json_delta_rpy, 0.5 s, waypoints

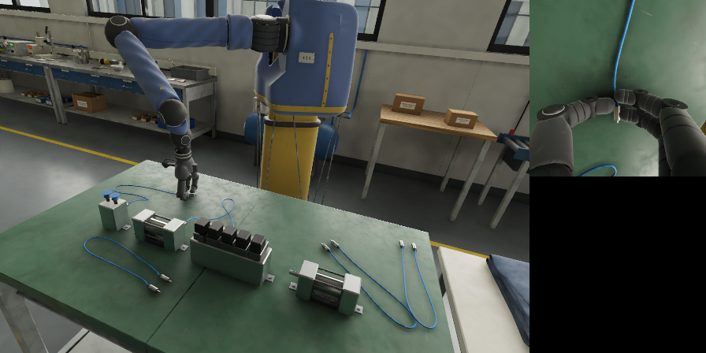R 418 -560 852, -11 4 -99, -96 26 12, 1, tips 0 -15 157, 15 4 159, -15 13 159. Base. Camera 1445 -451 1473, -87 17 -46, 15 99 8

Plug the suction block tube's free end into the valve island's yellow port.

{"arm": {"position": {"x": 0.4, "y": 0.7, "z": 18.5}, "rotation": {"roll": 0.0, "pitch": 0.1, "yaw": -0.1}, "grip": 0.00, "thumb": {"thumb_x": 0.0, "thumb_y": 18.2, "thumb_z": -10.7}, "index": {"index_x": 0.0, "index_y": -14.8, "index_z": -9.1}, "middle": {"middle_x": 0.0, "middle_y": -17.2, "middle_z": -9.0}}}
